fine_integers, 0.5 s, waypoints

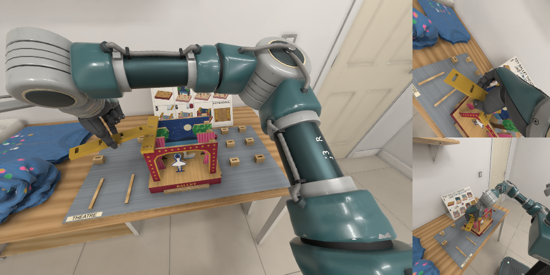R 488 121 246, 7 -10 -99, 97 23 4, 29, tips 15 23 124, 24 67 126, 6 68 125, -11 42 56, -22 42 51. Base. Head -17 40. Camera 135 -26 495, 74 -22 -64, -29 -96 0
48848,12096,24622,18755,23741,-613,2925,1492,2340,12443,2420,6709,12584,631,6821,12507,-1051,4243,5587,-2186,4157,5082,0,0,0,-2957,6917

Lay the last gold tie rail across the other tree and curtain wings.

50807,-1716,23958,10856,28213,-83,1427,1630,3884,12070,2291,5876,12367,604,6315,12351,-1075,4270,5555,-2141,4154,5079,3,-11,1,-2944,6921
